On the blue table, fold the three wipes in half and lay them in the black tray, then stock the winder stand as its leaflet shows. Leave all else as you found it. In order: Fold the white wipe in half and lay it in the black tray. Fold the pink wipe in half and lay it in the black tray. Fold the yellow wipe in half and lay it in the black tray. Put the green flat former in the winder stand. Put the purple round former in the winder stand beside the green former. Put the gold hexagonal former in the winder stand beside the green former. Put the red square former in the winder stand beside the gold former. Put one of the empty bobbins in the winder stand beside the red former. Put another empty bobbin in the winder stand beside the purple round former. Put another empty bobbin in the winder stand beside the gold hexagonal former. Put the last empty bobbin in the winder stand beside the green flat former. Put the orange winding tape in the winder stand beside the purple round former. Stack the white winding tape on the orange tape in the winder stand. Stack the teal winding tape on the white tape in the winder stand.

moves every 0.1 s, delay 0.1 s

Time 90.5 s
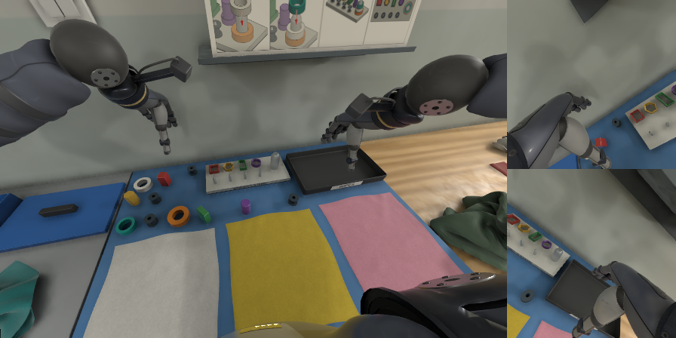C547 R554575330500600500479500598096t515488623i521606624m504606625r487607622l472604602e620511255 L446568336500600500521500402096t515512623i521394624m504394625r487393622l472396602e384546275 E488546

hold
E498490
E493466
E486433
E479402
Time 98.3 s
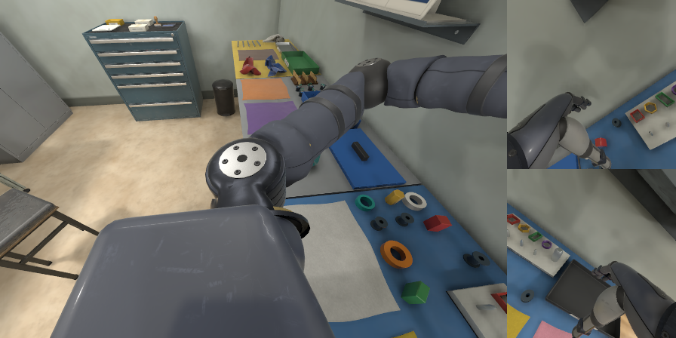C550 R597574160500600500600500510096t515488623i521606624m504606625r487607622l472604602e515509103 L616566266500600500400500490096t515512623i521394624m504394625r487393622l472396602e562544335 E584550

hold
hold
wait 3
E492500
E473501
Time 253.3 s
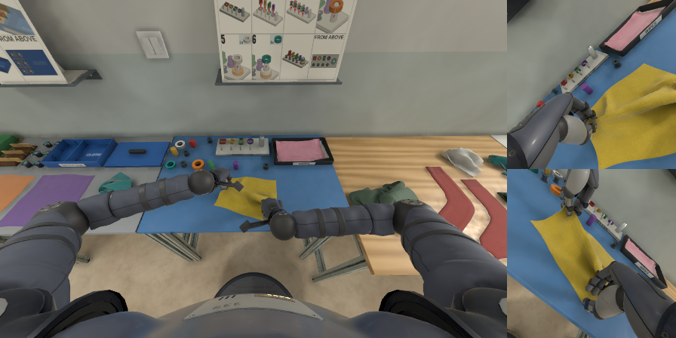C552 R512665311499600501488499599011t515534624i521560625m504560625r488561622l472563610e596604284 L472652337502600501484502401000t515451621i523442626m504442624r488448622l472445609e392598280 E500552

R502501495
R502501494
R502501494t500497501
R501502494
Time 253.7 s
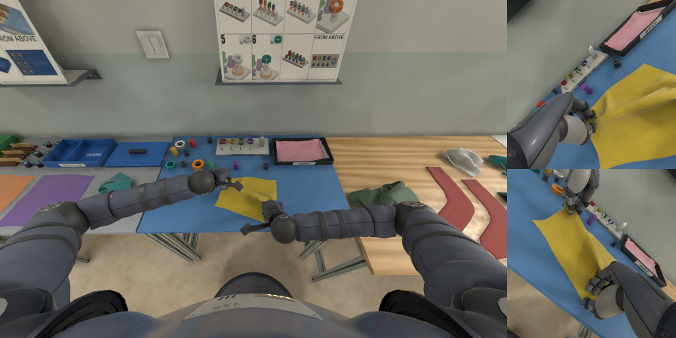C552 R513665309499600501488498599010t515535624i521560625m504560625r488561622l472563610e597605283 L472652337502600501484502401000t515451621i523442626m504442624r488448622l472445609e392598280 E500552

R501502494t499496501
R501501495
hold
Rt499495501
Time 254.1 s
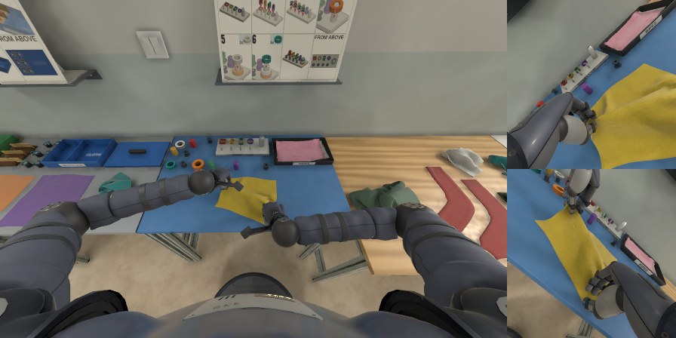C552 R513665307499600502488498599010t515535624i521560625m504561625r488561622l472563610e597605283 L472653337502600501484502401000t515451621i523442626m504442624r488448622l472445609e392598280 E500552

hold
Rt499495502
R501499499t499494502
R501494499
R500488501
R500483502t501501499
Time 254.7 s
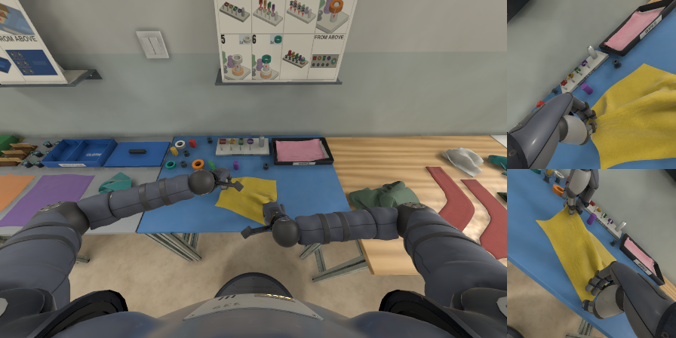C552 R514663307499600501488499599015t514530626i521560625m504560625r488561622l472563610e598605283 L472652337502600501484502401000t515451621i523442626m504442624r488448622l472445609e392598280 E500552

R500485506t501495499i500508500m500509500r500509500l501508500
R501489512t501487499i500517500m500516500r500511500l499516500
R502493516m500515500
R502496518r500510500l500509499e501491507
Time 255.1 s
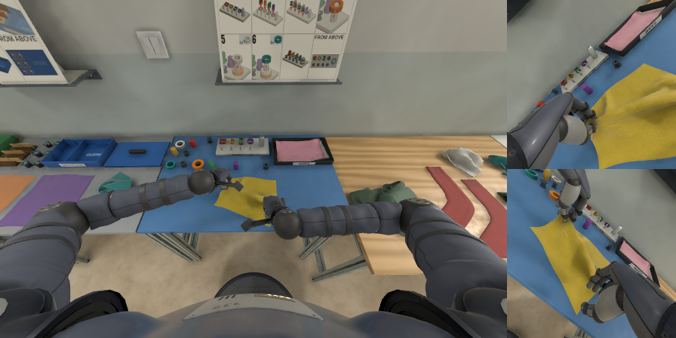C552 R514657310499600501488499599034t515522625i521571625m504571625r488569622l472574610e598602284 L472652337502600501484502401000t515451621i523442626m504442624r488448622l472445609e392598280 E500552

R502497520e501491507
R502497520m500501500e501492505
R502497520e501493505
R502497520e501494505
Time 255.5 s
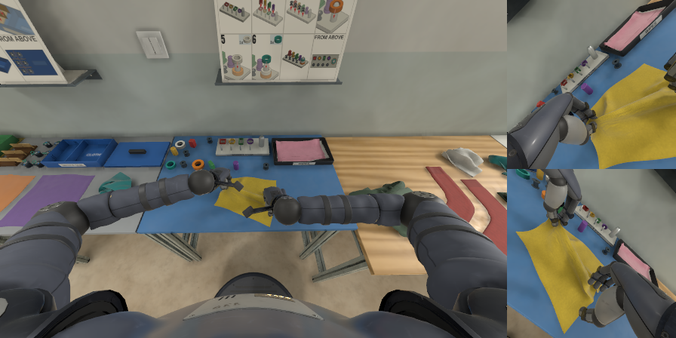C552 R515656319499600501488499599045t515517625i521577625m504577625r488577622l472579609e599599287 L472652337502600501484502401000t515451621i523442626m504442624r488448622l472445609e392598280 E500552

R502497518501500500500e500494504
R502497517
R501498514
R501498509
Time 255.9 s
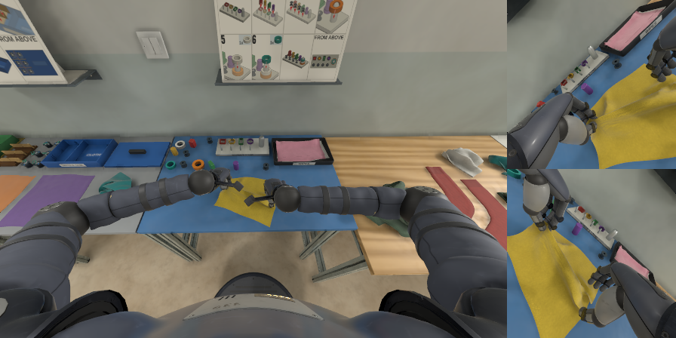C552 R516655327499600502488498599045t515517625i521577625m504577625r488577622l472579609e599596289 L472653337502600501484502401000t515451621i523442626m504442624r488448622l472445609e392598280 E500552

R501499505
hold
hold
Rt500502500m500499500r500499500l500498500
R498501501t500504500r500497500l500497500 L500499500500502500500
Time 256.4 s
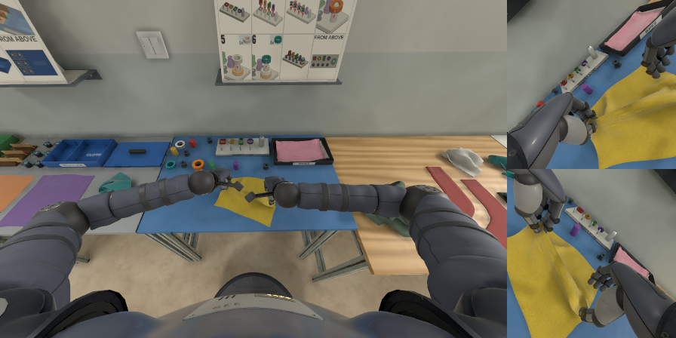C552 R516655329499600502488498599045t515517625i521577625m504577625r488577622l472579609e599596289 L472653337502600501484502401000t515451621i523442626m504442624r488448622l472445609e392598280 E500552

R497502502t500509499i500497500m500498500 L500499500500504500500
R496503503t500502500i500499500m500499500 L500499500500506500500
R495504503t500507499i500496500m500497500 L499499500500507500500
R494504503t500497500i500498500m500499500 L499498500500507500500
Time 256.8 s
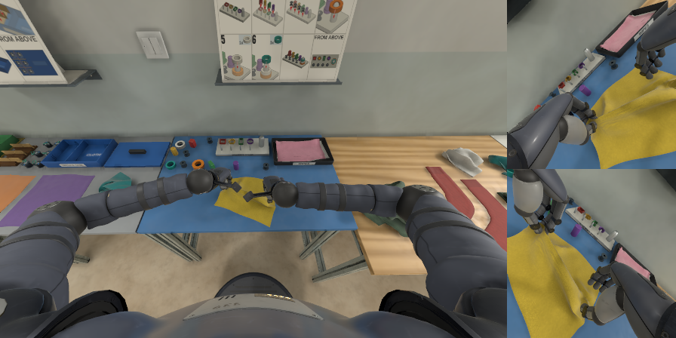C552 R514656330499600502488498599038t515522624i521575625m504575625r488574622l472576609e598596290 L472652337502600501477502403000t515451621i523442626m504442624r488448622l472445609e391597280 E500552

R494504503501500501500 L500498500500508500500
R495505503 L500499500500508500500
R496506503 L500499500500506500500
R497507502 L500499500
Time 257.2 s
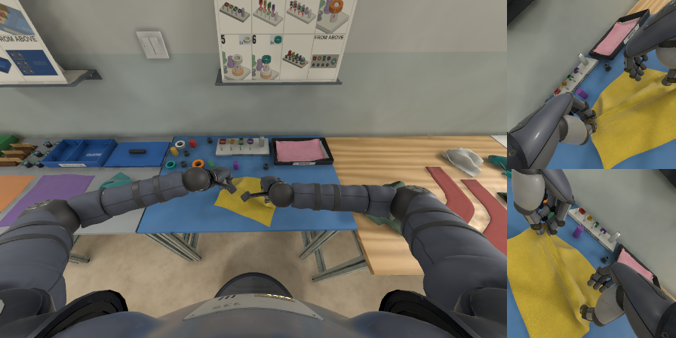C552 R512658332498600503488497599038t515520624i521573625m504574625r488574622l472576609e595598290 L472652337502600501466502406000t515451621i523442626m504442624r488448622l472445609e389595280 E500552

R499508500 L500500500500501500500
R500508499
R500508500
R500508500
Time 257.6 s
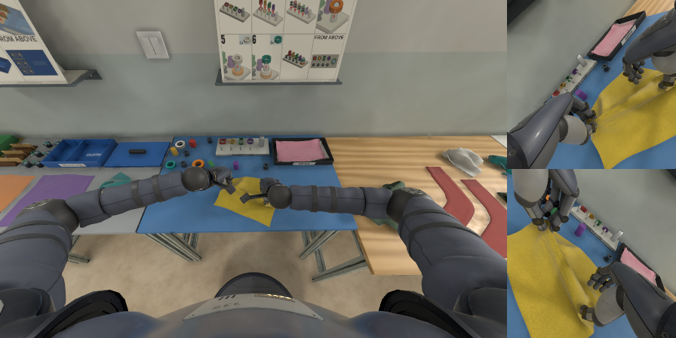C552 R512662332498600503488497599039t515520624i521573625m504574625r488574622l472576609e594599290 L472652337502600501464502407000t515451621i523442626m504442624r488448622l472445609e389594280 E500552

R500507500
R500505500
R500503500
R500502500
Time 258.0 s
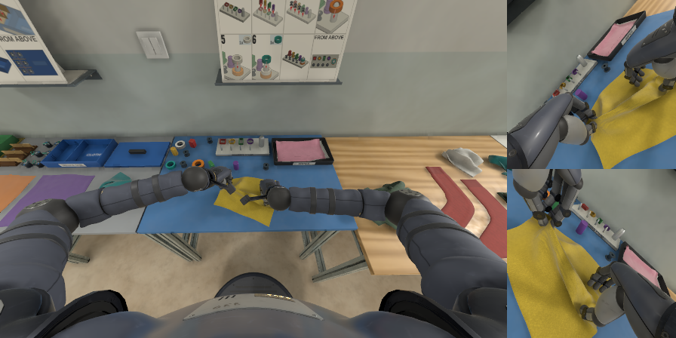C552 R512664332498600503488497599039t515520624i521573625m504574625r488574622l472576609e594601289 L472652337502600501464502407000t515451621i523442626m504442624r488448622l472445609e389594280 E500552

hold
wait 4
R500501499
R500502500
hold
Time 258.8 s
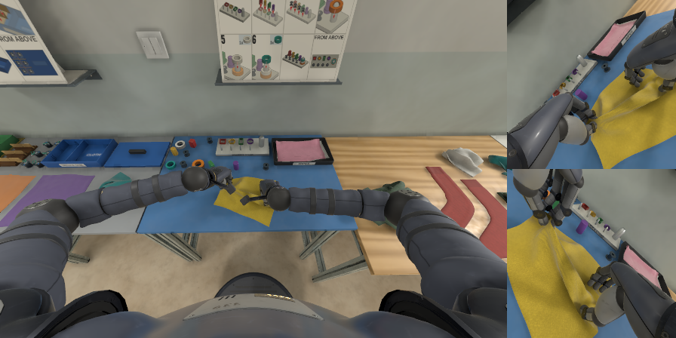C552 R512665332498600503488497599039t515520624i521573625m504574625r488574622l472576609e593601289 L472652337502600501464502407000t515451621i523442626m504442624r488448622l472445609e389594280 E500552

hold
R500502500
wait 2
Rt500503500i500499500m500499500r500494500l500495500
Rt501513498i500494499m500496499
Rt502523495i499489498m500494499
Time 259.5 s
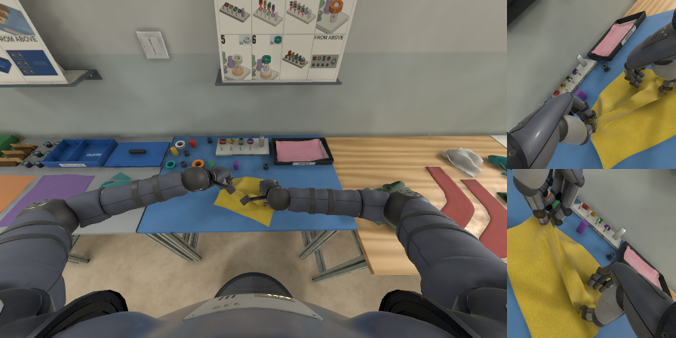C552 R511665332498600503488497599039t515520624i521573625m504574625r488573622l472575609e593601289 L472652337502600501464502407000t515451621i523442626m504442624r488448622l472445609e389594280 E500552

R501502500t502526493i499488497m500493498r500498500l500497500
Rt502523492i500488497m500492498r500497500l500496500
Rt501511497m500493499r500495500l500495500
R500501500t500501501i500496500r500494500l501495500
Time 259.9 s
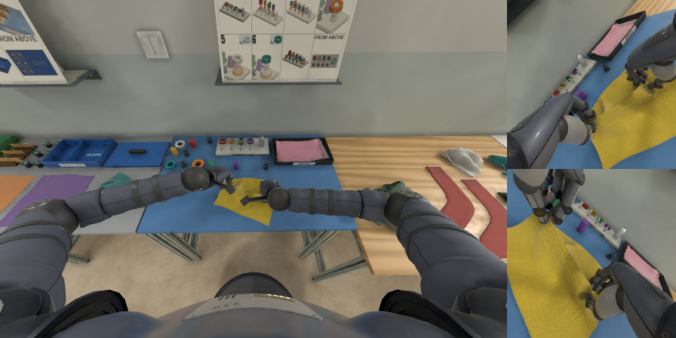C552 R512666332498600503488497599003t517545618i520560622m504566623r488568622l472570609e593601289 L472652337502600501464502407000t515451621i523442626m504442624r488448622l472445609e389594280 E500552

Rt499495503i500498501m500498501r500495500l501495500
R500502500t499493503i500499501r500496500l500496500
Rt499492503i500500501r500497500l500496500
Rt499493502i500502501m500500501r500497500l500497500
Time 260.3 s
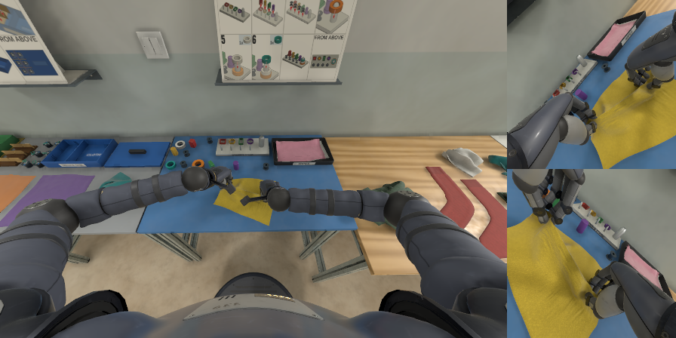C552 R512666332498600503488497599003t516542620i521559623m504562624r488561622l473564609e593601289 L472652337502600501464502407000t515451621i523442626m504442624r488448622l472445609e389594280 E500552

Rt499494502
Ri500503501
Rt499494502i500504501m500501501r500502500l500502500
Rt499497502i500499501m500498501r500494500l500496500
Ri500499501r500494500
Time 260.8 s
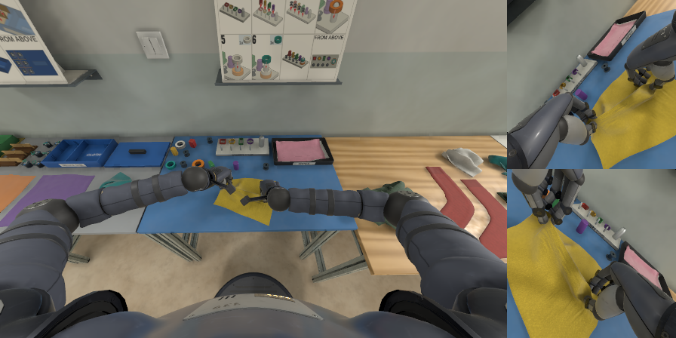C552 R512666332498600503488497599008t516538622i521560624m504562624r488559622l473561609e593601289 L472652337502600501464502407000t515451621i523442626m504442624r488448622l472445609e389594280 E500552

R500502498t499498502m500497501
Rt499500502i500497501m500496501r500494499l500495500
Ri500496500m500495500r500494500
Rt499502501i500495500m501500500l500496500
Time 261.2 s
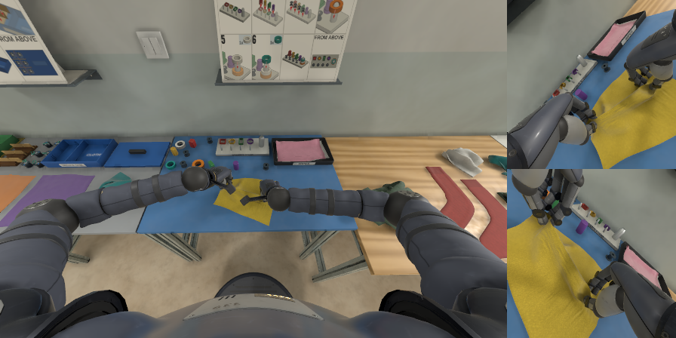C552 R511665332498600503488496599006t516538624i521558626m504560626r488551622l472555609e593601289 L472652337502600501464502407000t515451621i523442626m504442624r488448622l472445609e389594280 E500552

R500503498t499504500i500494500r500497500l500495500
Rt500504500i500495500
R501502499t500505500i500493499
Rt500506500i500496499
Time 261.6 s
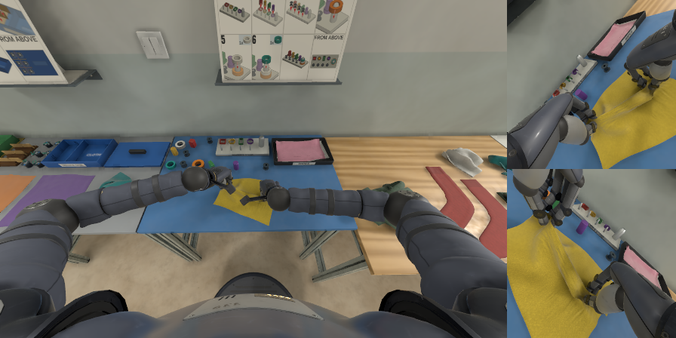C552 R511665332498600503488497599003t515540625i521555627m505561626r488547622l472550609e593601289 L472652337502600501464502407000t515451621i523442626m504442624r488448622l472445609e389594280 E500552

Rt500506499
Rt501513495i499488496m500495498r500501500l500501500
Rt502525489i498482493m500492497
Rt504534482i498477490m500490496
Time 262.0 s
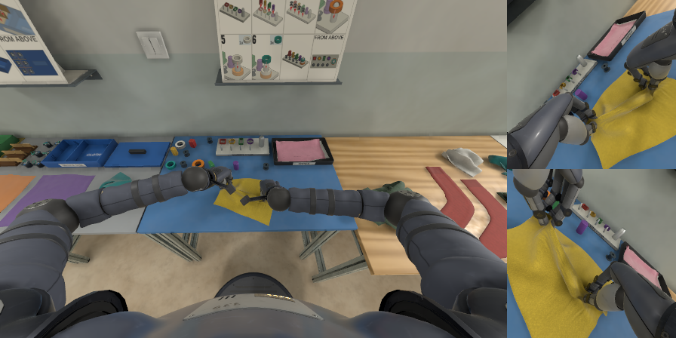C552 R511665332498600503488497599001t515540626i521554627m505559625r488548622l472550609e593601289 L472652337502600501464502407000t515451621i523442626m504442624r488448622l472445609e389594280 E500552

hold
hold
R501502500i499477490
Rt504533483
hold
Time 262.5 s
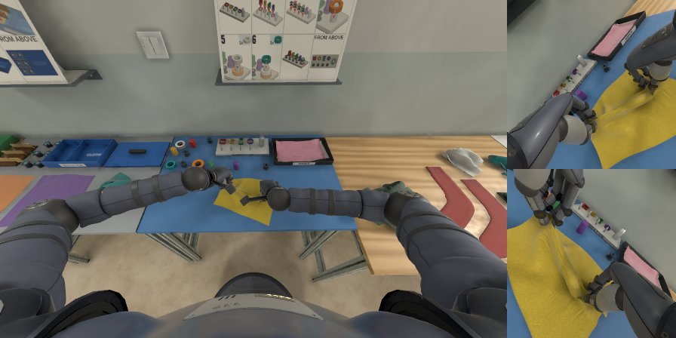C552 R511665332498600503488497599000t515542625i521555627m504557624r488548622l472550609e593601289 L472652337502600501464502407000t515451621i523442626m504442624r488448622l472445609e389594280 E500552

hold
R501499500500499500500
R501495500
R501491501499498500500
R501488501499497500500
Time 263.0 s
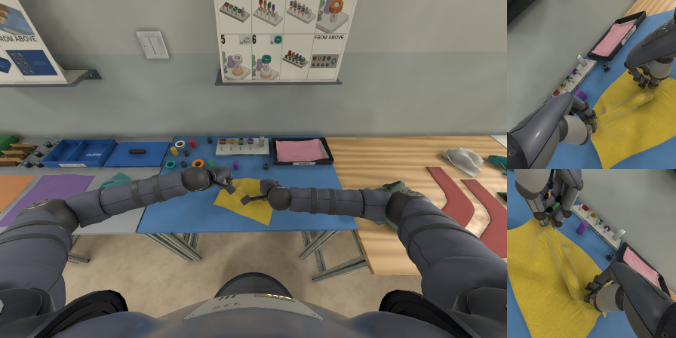C552 R512664332498600503487497599000t515542625i522555627m504557624r488548622l472550609e594601289 L472652337502600501464502407000t515451621i523442626m504442624r488448622l472445609e389594280 E500552

R500486501500497500500
R500486502500496500500
R501486502500496500500
R501487501500495500500
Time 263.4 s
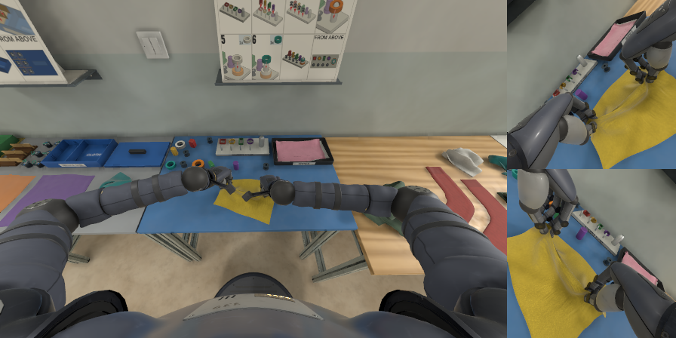C552 R512658333498600502481498598000t515542625i522555627m504557624r488548622l472550609e596598290 L472652337502600501464502407000t515451621i523442626m504442624r488448622l472445609e389594280 E500552

R501488501499495500500
R501489502499496500500
R500492501
R500495501500498500500
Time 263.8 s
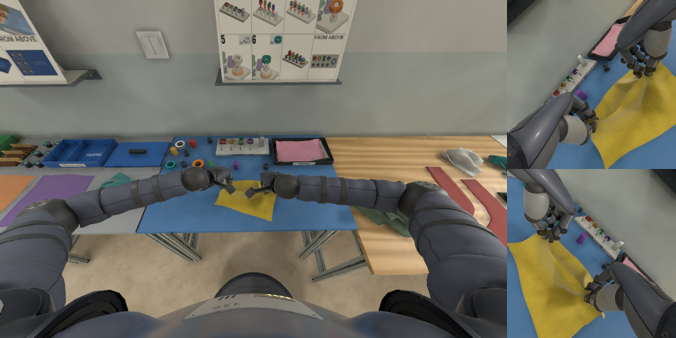C552 R512652333498600501475498597000t515542625i522555627m504557624r488548622l472550609e598594291 L472652337502600501464502407000t515451621i523442626m504442624r488448622l472445609e389594280 E500552

hold
R500499500
hold
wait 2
R500496501e500495503 L500495499
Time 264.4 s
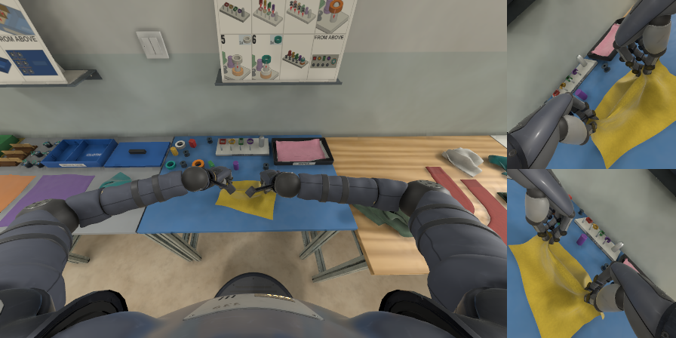C552 R512652333498600501474499597000t515542625i522555627m504557624r488548622l472550609e599593291 L472652337502600501464502407000t515451621i523442626m504442624r488448622l472445609e389594280 E500552

R500490501 L500490499
R501485501500499500500 L499485500500499500500
R501482501500498500500 L499482499
R501481502 L499481498
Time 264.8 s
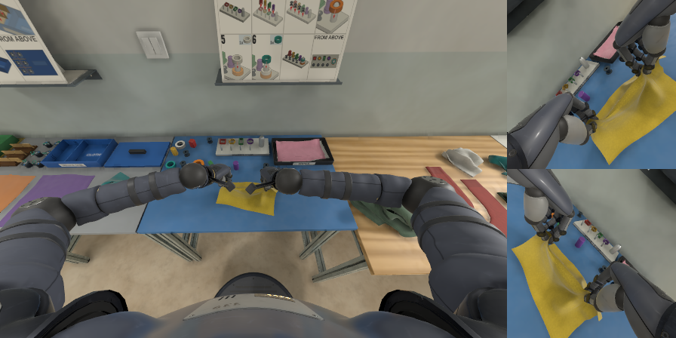C552 R512647334498600501473498596000t515542625i522555627m504557624r488548622l472550609e599591292 L472647337502600501465502406000t515451621i523442626m504442624r488448622l472445609e388593280 E500552

R501481503500499499500 L500480499500499500500
R500481502500498499500 L499481499
R500480502 L499481499
R501480502500499500500e503487504 L499481499500499501500e498489506
